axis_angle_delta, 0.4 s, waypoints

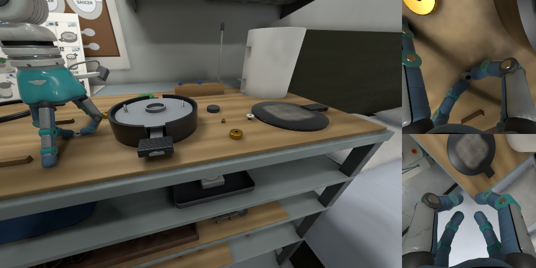R 428 -268 283, 21 1 -98, 33 -94 6, 26, tips 0 -20 123, 20 0 124, 0 20 123, -20 0 123. L 414 250 10, 0 0 -100, 25 -97 0, 11, tips 0 12 111, 89 0 114, 0 -13 112, -90 0 114. Base. Head 0 32. Camera 167 0 165, 85 0 -52, 0 -100 0

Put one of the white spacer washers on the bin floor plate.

right position: 0.0 0.0 0.0; gripper: 2.6; thumb: 0.0 0.0 0.0; index: 0.0 0.0 0.0; middle: 0.0 0.0 0.0; ring: 0.0 0.0 0.0
left position: 0.0 0.1 1.4; gripper: 0.0; thumb: 0.0 -0.3 -0.2; index: -0.2 0.0 0.2; middle: 0.0 0.6 -0.4; ring: 0.3 0.0 0.2
base: 0.0 0.0 0.0
